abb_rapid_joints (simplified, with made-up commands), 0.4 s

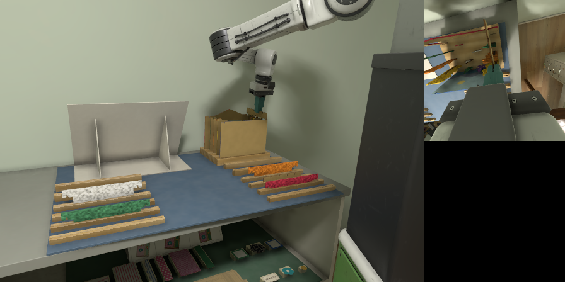R joints -65 71 93 91 -64 -82 -54, 825 147 217, 15 7 -99, 45 -89 0, 2. Torso joints 593. Base. Camera -505 316 427, 96 2 -26, 3 -100 3
MoveAbsJ [-65.2,71.4,93.1,90.9,-63.8,-81.6,-54.0], v10, fine, tool0;
g_MoveTo 1.7;
Set_torso [593.0];
Set_base [0.0,0.0,0.0];

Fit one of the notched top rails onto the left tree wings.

MoveAbsJ [-65.1,69.9,94.0,89.6,-62.4,-80.3,-53.5], v50, fine, tool0;
g_MoveTo 0.1;
